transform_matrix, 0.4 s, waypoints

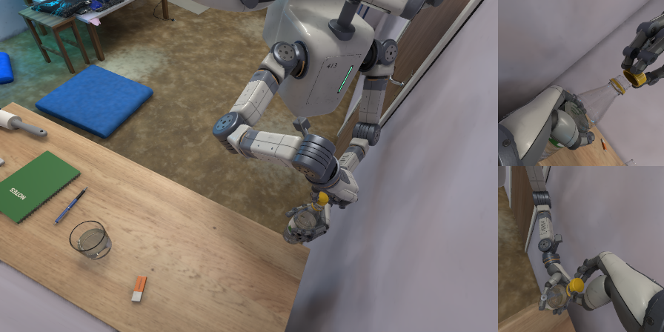R 448 -212 260, 0 1 -100, 16 99 1, 24, tips 15 25 125, 24 63 125, 6 63 125, -10 42 56, -22 42 50. L 455 -251 131, -1 -100 2, -100 1 -3, 31, tips 16 -11 124, 21 -61 124, 4 -54 125, -12 -59 121, -28 -69 109. Camera 649 -569 792, -50 32 -80, 34 93 15
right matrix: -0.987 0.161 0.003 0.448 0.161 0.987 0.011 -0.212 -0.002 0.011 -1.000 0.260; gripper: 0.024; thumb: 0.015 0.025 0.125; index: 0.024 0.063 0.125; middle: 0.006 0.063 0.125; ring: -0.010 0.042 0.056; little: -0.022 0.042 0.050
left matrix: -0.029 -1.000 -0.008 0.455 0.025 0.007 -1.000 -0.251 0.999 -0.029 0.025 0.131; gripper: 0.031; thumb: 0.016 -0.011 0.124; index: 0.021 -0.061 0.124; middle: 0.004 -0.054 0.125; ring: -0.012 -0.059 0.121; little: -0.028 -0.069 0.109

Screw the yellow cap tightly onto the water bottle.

right matrix: -0.953 0.158 0.257 0.444 0.156 0.987 -0.026 -0.213 -0.258 0.016 -0.966 0.256; gripper: 0.009; thumb: 0.017 0.047 0.119; index: 0.023 0.054 0.122; middle: 0.005 0.052 0.121; little: -0.021 0.042 0.051
left matrix: -0.029 -1.000 -0.008 0.456 0.023 0.007 -1.000 -0.251 0.999 -0.029 0.023 0.131; gripper: 0.016; thumb: 0.016 -0.021 0.124; index: 0.021 -0.056 0.123; middle: 0.004 -0.051 0.124; ring: -0.012 -0.057 0.121; little: -0.028 -0.068 0.109
